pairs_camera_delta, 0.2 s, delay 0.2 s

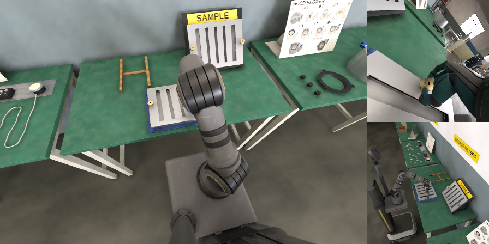R 131 -142 730, 1 51 86, 100 2 -2, 12, tips 12 22 91, 15 56 92, 6 37 53. Base. Camera 603, 0 -50 -87

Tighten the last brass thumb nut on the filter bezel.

position x=+0 y=+1 z=+0 rotation rx=+0.0 ry=+2.1 rz=+4.6 grip=-12 thumb thumb_x=+5 thumb_y=+21 thumb_z=-11 index index_x=+4 index_y=-22 index_z=-14 middle middle_x=+0 middle_y=+0 middle_z=+1 | base forward=+0 left=+0 turn_left=+0.0
